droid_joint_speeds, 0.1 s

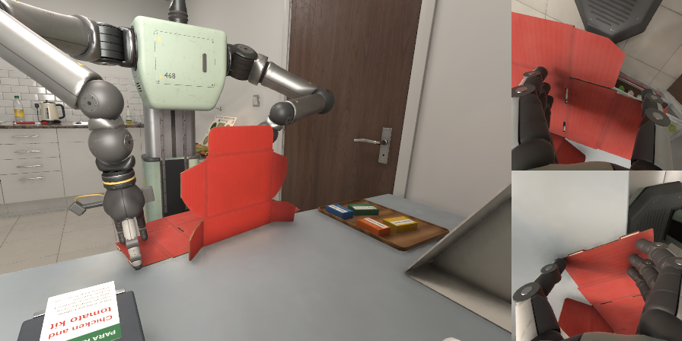R joints 90 44 -122 102 -53 -2 -30, 477 -229 839, -2 12 -99, -100 7 3, 90, tips 0 -54 144, 23 60 144, 0 54 146, -23 53 147. L joints 53 54 -86 129 -68 -28 82, 314 153 838, 0 -23 -97, -31 92 -22, 126, tips 0 76 145, 23 -74 146, 0 -74 146, -23 -74 147. Torso joints 799. Base. Camera 1074 -290 1146, -83 50 -22, 51 86 3

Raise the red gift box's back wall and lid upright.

[-0.04, 0.02, 0.02, 0.00, 0.02, -0.05, 0.14, 0.28, 0.000, 0.000, 0.000, 0.000, 0.000, 0.000, 0.000, 0.000, 0.000, 0.000, 0.000, 0.000, 0.08, -0.01, 0.07, -0.21, -0.03, 0.22, -0.32, 0.00, 0.000, 0.000, 0.000, 0.000, 0.000, 0.000, 0.000, 0.000, 0.000, 0.000, 0.000, 0.000, 0.000, 0.000, 0.000, 0.00]
